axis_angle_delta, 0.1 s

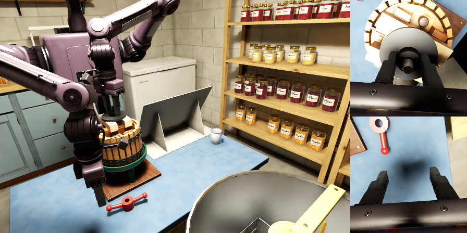R 549 -152 153, 0 0 -100, 98 -20 -1, 64. L 327 -5 293, 0 0 -100, -92 -39 0, 35. Base. Camera 1048 -224 584, -75 52 -41, 59 81 -5

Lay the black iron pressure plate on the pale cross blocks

right position: 0.0 0.0 0.0
left position: 0.0 0.0 -0.1; gripper: 5.2
base: 0.0 0.0 0.0
